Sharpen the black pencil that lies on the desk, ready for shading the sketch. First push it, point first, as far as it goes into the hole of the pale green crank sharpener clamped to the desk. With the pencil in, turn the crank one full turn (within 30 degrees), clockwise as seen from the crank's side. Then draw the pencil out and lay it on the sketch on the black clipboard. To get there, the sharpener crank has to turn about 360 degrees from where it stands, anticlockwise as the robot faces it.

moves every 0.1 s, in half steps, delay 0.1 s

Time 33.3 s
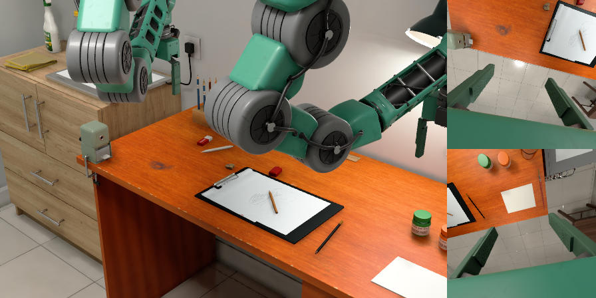C527 R619667558500600500574500433104e542626507 L457671678500600500574500433104e446629587

hold
B501503501
B504510504
B507520508
B511530513
B514539517
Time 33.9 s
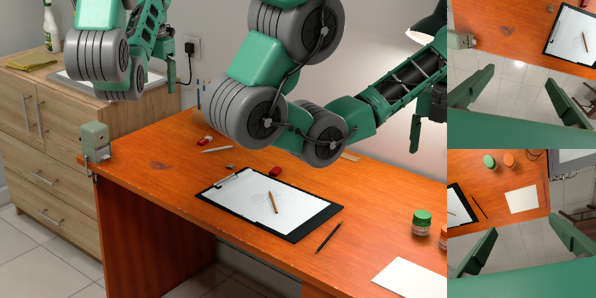C527 R616667565500600500575500434104e541626511 L453671682500600500576500434104e444629590

B517547520
B519554523
B520558525
B521562526
B522564527
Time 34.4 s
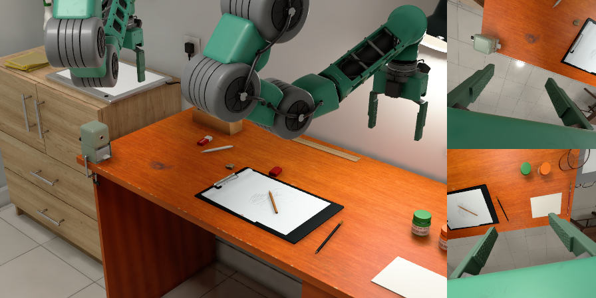C527 R599667601500600500580500441104e529626539 L426671704500600500581500441104e426629610

B522565527
B522564527
B521561526
B520556524
B517549521
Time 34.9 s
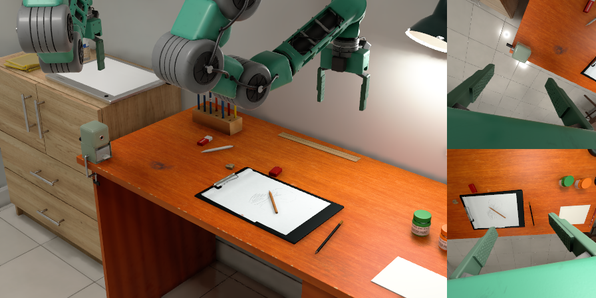C527 R574667643500600500586500449104e511626574 L392671728500600500586500449104e401629634

B515542518
B512534515
B509525511
B505515506
hold
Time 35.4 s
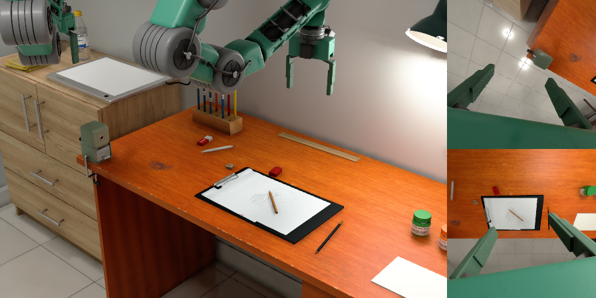C527 R558667665500600500589500454104e498626595 L372671740500600500589500454104e385629648

hold
hold
hold
hold
hold
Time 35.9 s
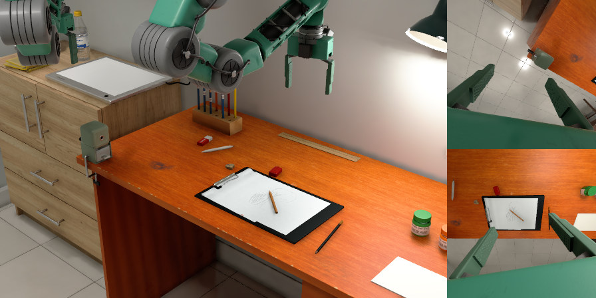C527 R558667665500600500589500454104e497626596 L371671740500600500589500454104e384629649

hold
R500506500 L500506500
R500520500e500518500 L500520500e500518500
R500536500e500536500 L500538500e500536500
R500550500e500548500 L500550500e500548500
R500550500e500548500 L500548500e500548500
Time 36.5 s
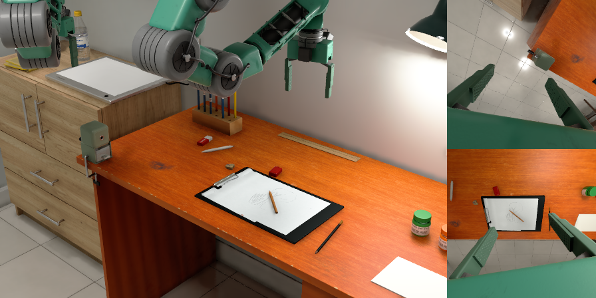C527 R558671665500600500589500454104e496630597 L371675740500600500589500454104e384632649

R500544500e500546500 L500542500e500546500
R498528499e500534500 L500528500e500534500
L500512500
hold
hold
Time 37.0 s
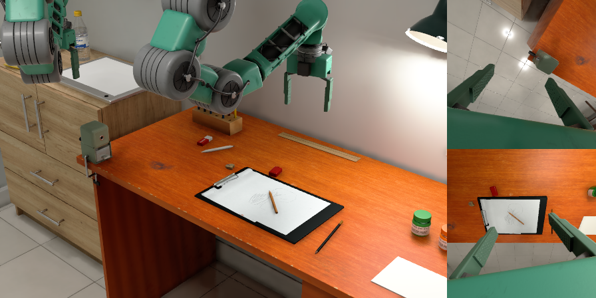C527 R558680665500600500589500454104e496639597 L371683740500600500589500454104e384641649

hold
hold
R502506497500492500460
R505514489500482500460
R505526477500464500460
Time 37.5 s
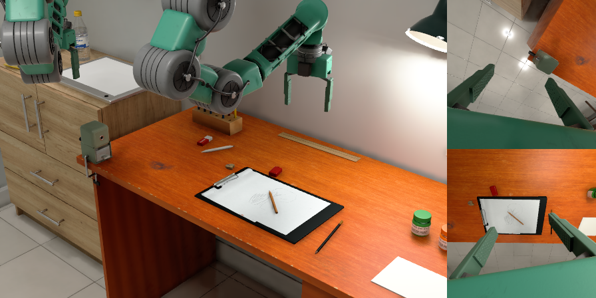C527 R558680665500600500590500457104e496639596 L371683740500600500589500454104e384641649

R507536468500448500500
R510544459500434500460
R512552453500424500460
R513554451500422500462
R512554453500420500500
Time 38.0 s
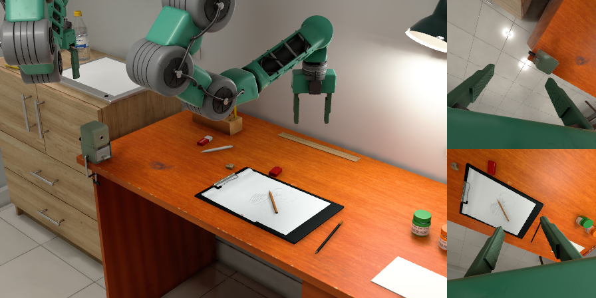C527 R560691656500600500600500507067e493640592 L371683740500600500589500454104e384641649

R512554453500420500500
R512556450500418500500
R512554450500418500500
R513552451501418498500
R513554451501418498500
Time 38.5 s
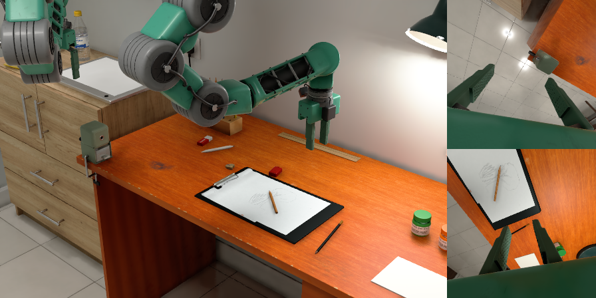C527 R563704644499600500573500569042e488642588 L371684740500600500589500454104e384641649

R512556450498418499500
R512556450498418499500
R513554451500420500500
R513552451501420498500
R513554451501418498500
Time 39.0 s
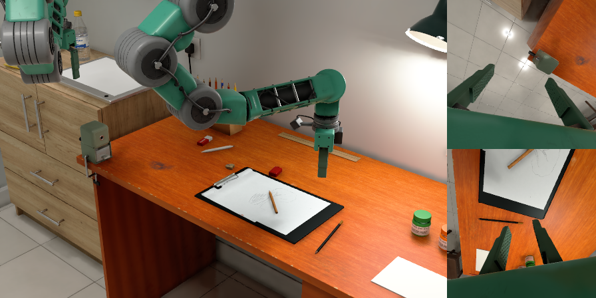C527 R567717632500600500512500599042e485643586 L371683740500600500589500454104e384641649

R513554451500418500500
R514556449500418500500
R513554451499418497500
R512554453499420497500
R510548456500428500500
